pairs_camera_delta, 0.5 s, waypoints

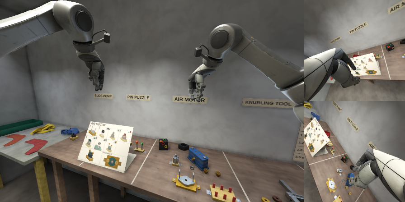R 196 -14 460, 0 99 15, -17 -15 97, 12, tips 15 30 134, 16 71 135, 7 47 80, -11 44 71. L -231 -61 445, 0 99 15, 17 15 -97, 13, tips 15 -30 134, 16 -71 135, 7 -47 80, -11 -44 71. Base. Head -10 9. Camera 1432, 0 -99 -15

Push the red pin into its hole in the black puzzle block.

R: position x=+0 y=+0 z=+0 rotation rx=+0.1 ry=+0.0 rz=+0.0 grip=-1 thumb thumb_x=+0 thumb_y=+0 thumb_z=+0 index index_x=+0 index_y=+0 index_z=+1 middle middle_x=+0 middle_y=+0 middle_z=-1 ring ring_x=+0 ring_y=+0 ring_z=+0 | L: position x=+0 y=+0 z=+0 grip=+1 thumb thumb_x=+0 thumb_y=-1 thumb_z=+0 index index_x=+0 index_y=+0 index_z=+0 middle middle_x=+0 middle_y=+0 middle_z=+0 ring ring_x=-1 ring_y=+0 ring_z=+0 | base forward=+128 left=+62 turn_left=-3.7
